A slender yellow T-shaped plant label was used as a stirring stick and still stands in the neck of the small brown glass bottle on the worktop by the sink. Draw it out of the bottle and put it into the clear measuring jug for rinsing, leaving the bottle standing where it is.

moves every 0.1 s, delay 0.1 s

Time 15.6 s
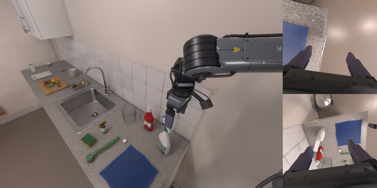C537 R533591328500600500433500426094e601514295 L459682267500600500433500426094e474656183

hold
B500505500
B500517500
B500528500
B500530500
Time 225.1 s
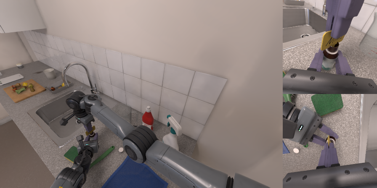C537 R428646359500600500417500556001e501598309 L427664363485534593599500516034e434601233

hold
hold
hold
hold
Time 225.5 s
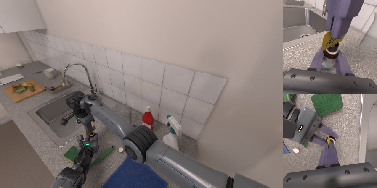C537 R428646359500600500417500556001e501598309 L427664363485534593599500516034e434601233

hold
hold
hold
hold
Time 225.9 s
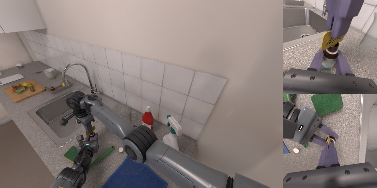C537 R428646359500600500417500556001e501598309 L427664363485534593599500516034e434601233

hold
hold
hold
hold
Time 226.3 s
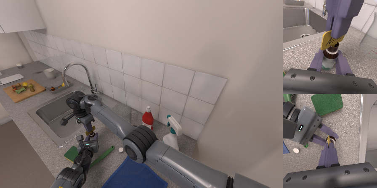C537 R428646359500600500417500556001e501598309 L427664363485534593599500516034e434601233

hold
hold
hold
hold
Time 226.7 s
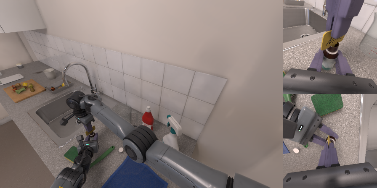C537 R428646359500600500417500556001e501598309 L427664363485534593599500516034e434601233

hold
hold
hold
hold
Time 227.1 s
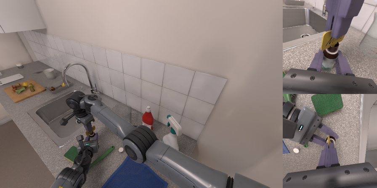C537 R428646359500600500417500556001e501598309 L427664363485534593599500516034e434601233

hold
hold
hold
hold
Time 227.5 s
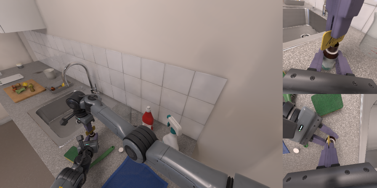C537 R428646359500600500417500556001e501598309 L427664363485534593599500516034e434601233

hold
hold
hold
hold
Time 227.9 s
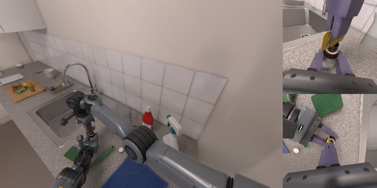C537 R428646359500600500417500556001e501598309 L427664363485534593599500516034e434601233

L501517497
hold
hold
hold
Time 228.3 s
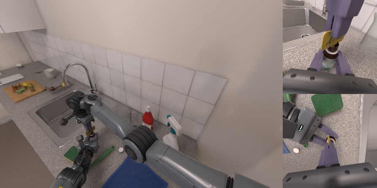C537 R428646359500600500417500556001e501597309 L427664363485534593599500516034e434601233

hold
R500486500
hold
hold
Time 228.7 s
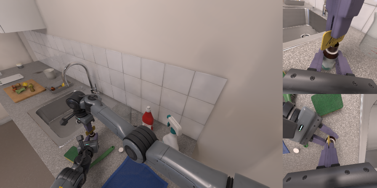C537 R428646358500600500417500556001e501598309 L427664363485534593599500516034e434601233

R499486501
hold
hold
hold
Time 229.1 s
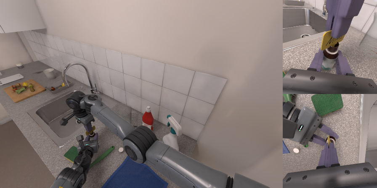C537 R428646359500600500417500556001e501598309 L427664363485534593599500516034e434601233

hold
hold
hold
hold
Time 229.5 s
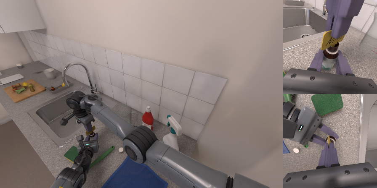C537 R428646359500600500417500556001e501598309 L427664363485534593599500516034e434601233

hold
hold
hold
hold
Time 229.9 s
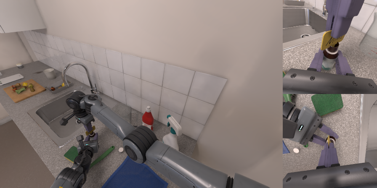C537 R428646359500600500417500556001e501598309 L427664363485534593599500516034e434601233

hold
hold
hold
hold
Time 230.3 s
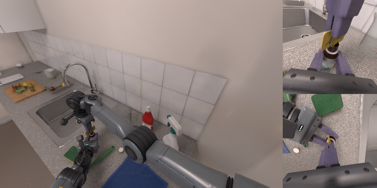C537 R428646359500600500417500556001e501598309 L427664363485534593599500516034e434601233

hold
hold
hold
hold
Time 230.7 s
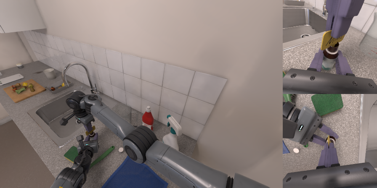C537 R428646359500600500417500556001e501598309 L427664363485534593599500516034e434601233

hold
hold
hold
hold
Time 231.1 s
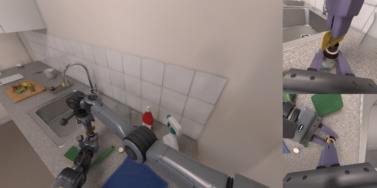C537 R428646359500600500417500556001e501598309 L427664363485534593599500516034e434601233

hold
hold
hold
hold
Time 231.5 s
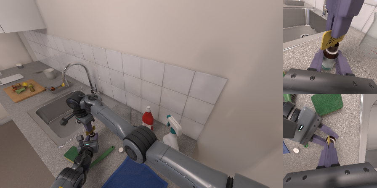C537 R428646359500600500417500556001e501598309 L427664363485534593599500516034e434601233

hold
hold
hold
hold
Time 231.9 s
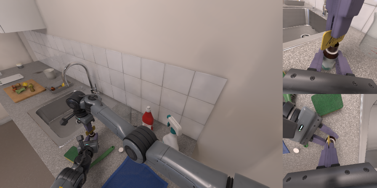C537 R428646359500600500417500556001e501598309 L427664363485534593599500516034e434601233

hold
hold
hold
hold
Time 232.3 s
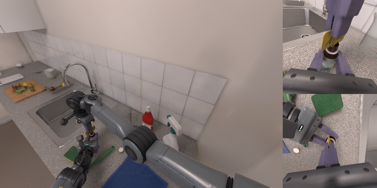C537 R428646359500600500417500556001e501598309 L427664363485534593599500516034e434601233

hold
hold
hold
hold
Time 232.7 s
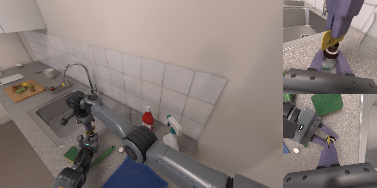C537 R428646359500600500417500556001e501598309 L427664363485534593599500516034e434601233

hold
hold
hold
hold
